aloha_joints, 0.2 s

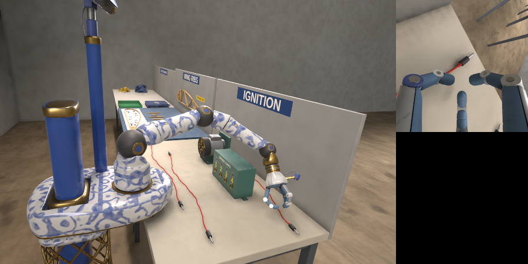R joints -19 72 -51 69 10 50 143, 635 -227 58, -3 -64 -77, -87 -36 33, 29, tips 0 -23 133, 19 11 132, -20 11 132. Torso joints 585. Base. Camera -18 -866 625, 35 89 -30, 93 -35 7
[-0.332, 1.258, -0.889, 1.196, 0.178, 0.864, 2.496, 0.21, 0.000, -0.023, 0.133, 0.019, 0.011, 0.132, -0.020, 0.011, 0.132, 0.585, 0.000, 0.000, 0.000]

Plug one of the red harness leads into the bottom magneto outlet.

[-0.312, 1.292, -0.893, 1.142, 0.190, 0.917, 2.539, 0.20, 0.000, -0.023, 0.133, 0.020, 0.011, 0.132, -0.020, 0.011, 0.132, 0.585, 0.000, 0.000, 0.000]
